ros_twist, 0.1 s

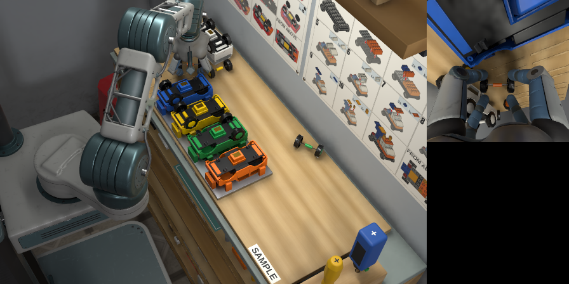R 482 286 54, 12 32 -94, -42 87 24, 62, tips 0 -41 158, 41 0 157, 0 40 157, -41 0 157. Base. Camera 51 -813 1135, 26 57 -78, 91 -42 0

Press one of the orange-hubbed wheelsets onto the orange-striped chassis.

twist: {linear: {x: 0.000, y: 0.001, z: -0.009}, angular: {x: 0.00, y: 0.00, z: 0.00}}
gripper: {position: 0.062}
thumb: {thumb_x: 0.000, thumb_y: 0.000, thumb_z: 0.000}
index: {index_x: 0.000, index_y: 0.000, index_z: 0.000}
middle: {middle_x: 0.000, middle_y: 0.000, middle_z: 0.000}
ring: {ring_x: 0.000, ring_y: 0.000, ring_z: 0.000}
cmd_vel: {linear: {x: 0.000, y: 0.000}, angular: {z: 0.00}}
